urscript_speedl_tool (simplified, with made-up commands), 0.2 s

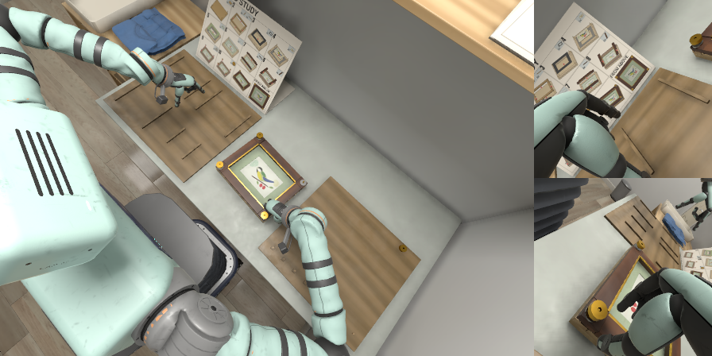R 82 785 173, 0 100 1, -66 0 75, 20, tips 13 16 104, 13 62 106, 5 37 62. L -197 712 547, 0 100 0, -80 0 -60, 60, tips 13 10 103, 13 -89 104, 5 -36 62. Base. Camera 871, 8 93 35, 100 -8 0

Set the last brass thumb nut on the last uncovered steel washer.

right: speedl(in_tool([-0.136, -0.173, -0.016, 0.01, 0.00, 0.94]), a=5)
right: rq_move(190)
right: set_thumb([0.000, 0.000, 0.000])
right: set_index([0.000, 0.000, 0.000])
right: set_middle([0.000, 0.000, 0.000])
left: speedl(in_tool([0.000, 0.000, 0.000, 0.00, 0.00, 0.00]), a=5)
left: rq_move(64)
left: set_thumb([0.000, 0.000, 0.000])
left: set_index([0.000, 0.000, 0.000])
left: set_middle([0.000, 0.000, 0.000])
set_base([0.000, 0.000, 0.00])
